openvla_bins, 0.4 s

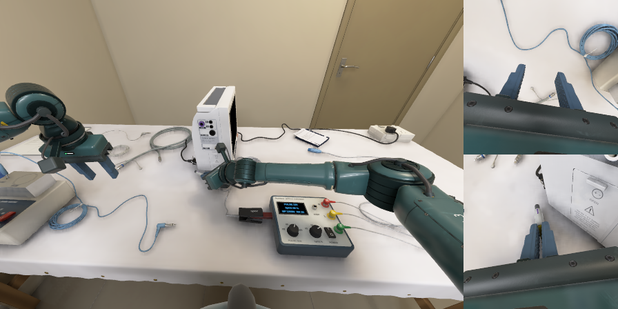R -97 79 591, -65 15 74, 63 -44 64, 6. L -355 54 438, -3 69 72, -99 6 -9, 50. Base. Camera 424, 0 -82 -57

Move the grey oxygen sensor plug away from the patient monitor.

184 125 100 127 137 134 0 128 128 128 128 128 128 115 128 128 128
